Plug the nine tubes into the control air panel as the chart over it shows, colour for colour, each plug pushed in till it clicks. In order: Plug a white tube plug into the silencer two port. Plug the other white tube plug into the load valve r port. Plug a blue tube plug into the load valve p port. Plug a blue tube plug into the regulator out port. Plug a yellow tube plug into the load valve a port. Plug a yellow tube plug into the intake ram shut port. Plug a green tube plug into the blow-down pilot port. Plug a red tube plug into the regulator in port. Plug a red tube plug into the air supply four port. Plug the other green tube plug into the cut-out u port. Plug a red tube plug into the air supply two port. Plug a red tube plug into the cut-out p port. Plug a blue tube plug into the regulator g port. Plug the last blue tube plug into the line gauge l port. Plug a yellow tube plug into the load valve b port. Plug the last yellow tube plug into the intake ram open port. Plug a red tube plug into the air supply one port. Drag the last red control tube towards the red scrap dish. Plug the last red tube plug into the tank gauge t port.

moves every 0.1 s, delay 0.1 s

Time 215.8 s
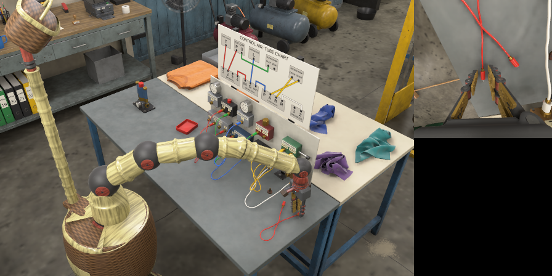C538 R601840552509599505456500590026e495735541

R498504500
R499504500
R499503500
R498498500
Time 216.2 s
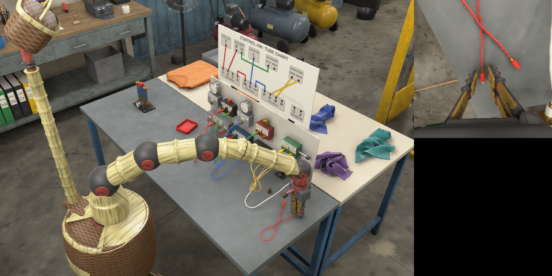C538 R601842552509599505456500590026e496736541

hold
hold
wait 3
R499498499500500500474
R499499499
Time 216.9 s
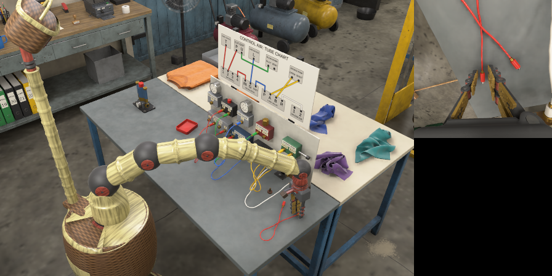C538 R601842552509599505456500590026e496736541

hold
hold
hold
hold
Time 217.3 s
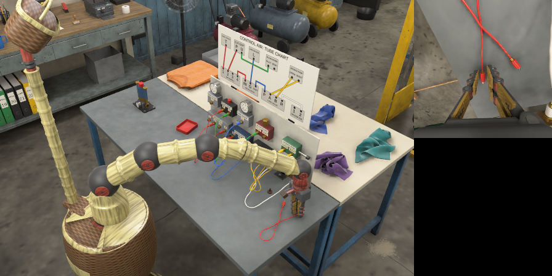C538 R601842552509599505456500590012e496737541

hold
R497488500
R495476499
R487458495
